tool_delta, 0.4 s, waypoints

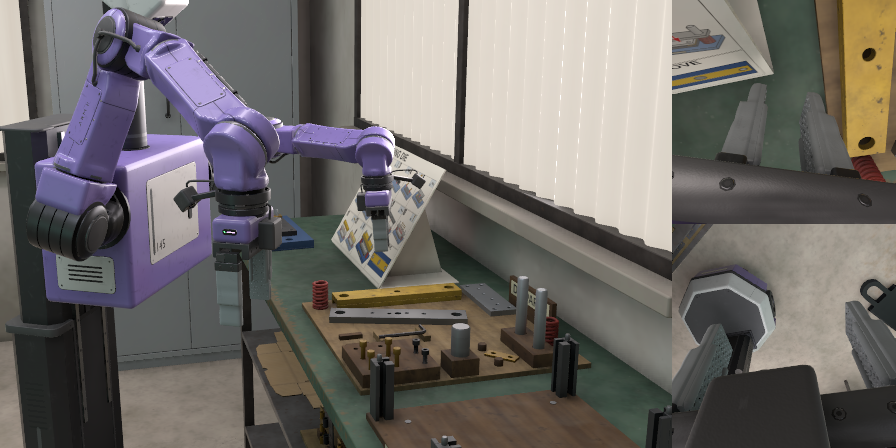R -118 382 1074, 0 100 0, -27 0 -96, 94. L 98 512 1820, 7 100 0, -13 1 -99, 29. Base. Camera 1404, 0 25 97, 100 0 0

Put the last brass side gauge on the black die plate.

R500501500500500500500 L624616548498504511500 B500500500
